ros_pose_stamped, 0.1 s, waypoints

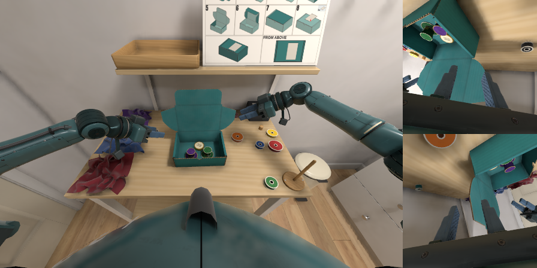R 576 -180 170, 21 78 -59, -95 31 6, 40. L 480 173 157, 54 -50 -68, 62 78 -7, 43. Base. Head 0 46. Camera 110 0 528, 70 0 -72, 0 -100 0
right_pose: {position: {x: 0.5758, y: -0.1801, z: 0.1702}, orientation: {x: -0.513, y: 0.729, z: 0.290, w: 0.349}}
right_gripper: {position: 0.0397}
left_pose: {position: {x: 0.4804, y: 0.1731, z: 0.1572}, orientation: {x: 0.289, y: 0.870, z: -0.164, w: 0.366}}
left_gripper: {position: 0.0432}
base: {forward: 0.0000, left: 0.0000, turn_left: 0.000}
head: {pan: -0.001, tilt: 0.799}

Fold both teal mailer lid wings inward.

right_pose: {position: {x: 0.5757, y: -0.1806, z: 0.1705}, orientation: {x: -0.513, y: 0.729, z: 0.290, w: 0.348}}
left_pose: {position: {x: 0.4993, y: 0.1923, z: 0.1639}, orientation: {x: 0.356, y: 0.837, z: -0.202, w: 0.362}}
left_gripper: {position: 0.0402}
base: {forward: 0.0001, left: 0.0000, turn_left: 0.000}
